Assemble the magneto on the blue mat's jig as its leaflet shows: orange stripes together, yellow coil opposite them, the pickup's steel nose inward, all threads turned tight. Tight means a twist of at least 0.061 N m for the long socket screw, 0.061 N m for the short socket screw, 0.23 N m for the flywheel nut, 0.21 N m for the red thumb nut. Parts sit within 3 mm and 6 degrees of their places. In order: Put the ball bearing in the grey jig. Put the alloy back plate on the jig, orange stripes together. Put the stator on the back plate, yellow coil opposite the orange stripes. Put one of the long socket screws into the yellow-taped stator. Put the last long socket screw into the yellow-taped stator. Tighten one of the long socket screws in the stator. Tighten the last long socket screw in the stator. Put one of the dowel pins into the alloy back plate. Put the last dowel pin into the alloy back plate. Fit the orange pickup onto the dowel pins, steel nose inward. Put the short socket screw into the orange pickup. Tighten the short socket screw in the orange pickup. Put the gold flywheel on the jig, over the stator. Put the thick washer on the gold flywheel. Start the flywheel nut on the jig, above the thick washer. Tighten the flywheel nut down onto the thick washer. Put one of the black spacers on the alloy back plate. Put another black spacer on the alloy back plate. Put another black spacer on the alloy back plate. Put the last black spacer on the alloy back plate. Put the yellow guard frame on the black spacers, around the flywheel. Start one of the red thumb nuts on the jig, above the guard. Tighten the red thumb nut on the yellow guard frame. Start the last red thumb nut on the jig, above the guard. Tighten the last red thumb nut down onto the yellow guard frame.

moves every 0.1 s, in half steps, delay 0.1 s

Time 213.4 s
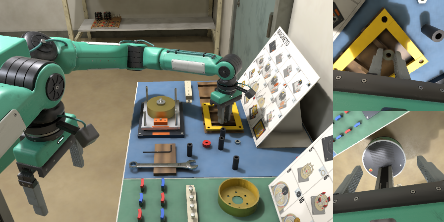C534 R449615355499600500469500405110e413575271 L549681496500600500420500440022e466635539

L471412504
L440410510
L408424515
L386448520
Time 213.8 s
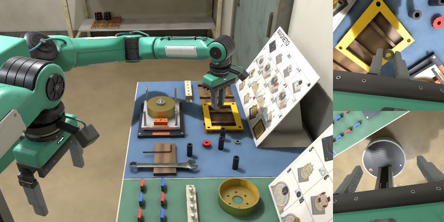C534 R449615355499600500469500405110e413575271 L536662498501600500420501440022e460627548

L373470521
L368488520499500502500
L370496521
L380500518
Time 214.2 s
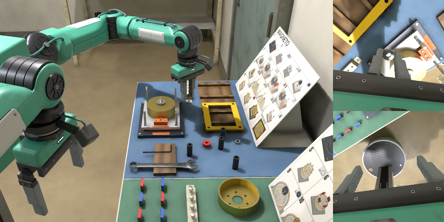C534 R449615356499600500469500405110e413575271 L512658502501600501420501440022e444613561

L396502515e422378523
L426502510e446420509
L455504506
L479504503
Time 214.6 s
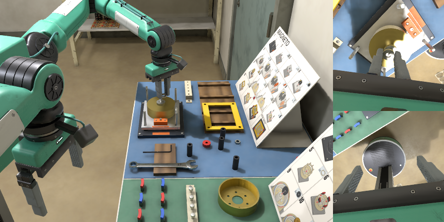C534 R449615355499600500469500405110e413575271 L492659505500600500420500440022e426585567

hold
L497498501
hold
hold
